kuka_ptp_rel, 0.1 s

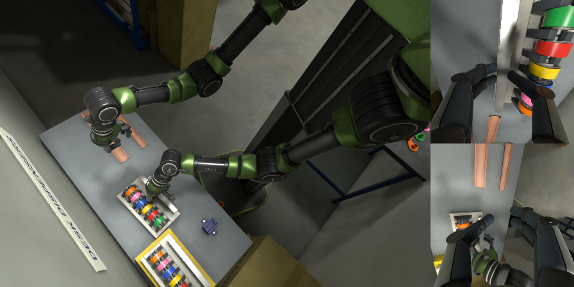R joints -15 35 72 6 -90 156, 640 -86 1116, -27 -25 -93, -72 -59 37, 27, tips 0 -23 146, 12 21 146, -12 22 147. L joints -21 10 76 -33 -62 -121, 559 97 922, -1 0 -100, 88 48 -1, 14, tips 0 17 144, 12 -15 146, -12 -15 146. Torso joints 828. Base. Camera 577 347 1916, -29 -36 -89, -93 33 17

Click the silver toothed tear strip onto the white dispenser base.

R: GRIP(27.5)
L: PTP_REL {A1 -0.01, A2 -0.07, A3 0.55, A4 0.13, A5 -0.41, A6 -0.29}
L: GRIP(0.1)
